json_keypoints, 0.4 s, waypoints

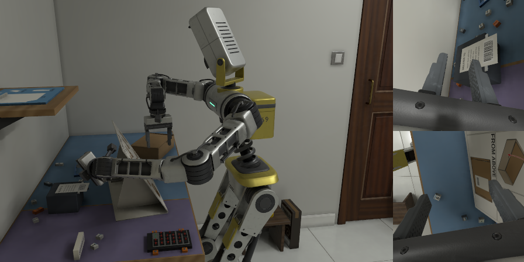R 318 -110 184, 0 0 -100, 99 13 0, 80. L 612 111 184, 42 -84 -33, -52 8 -85, 31. Base. Camera 472 1364 685, -20 -94 -29, -98 21 -1
{"right": {"points": [318.4, -109.3, 304.3, 268.7, -116.4, 184.3, 368.2, -103.3, 184.2]}, "left": {"points": [561.1, 212.4, 224.6, 598.2, 113.1, 162.8, 624.9, 109.2, 206.1]}, "base": [0.0, 0.0, 0.000]}

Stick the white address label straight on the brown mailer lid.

{"right": {"points": [318.4, -109.5, 304.1, 268.7, -116.5, 184.2, 368.1, -103.5, 184.1]}, "left": {"points": [555.9, 169.8, 127.4, 596.3, 71.7, 65.8, 623.1, 68.9, 109.0]}}
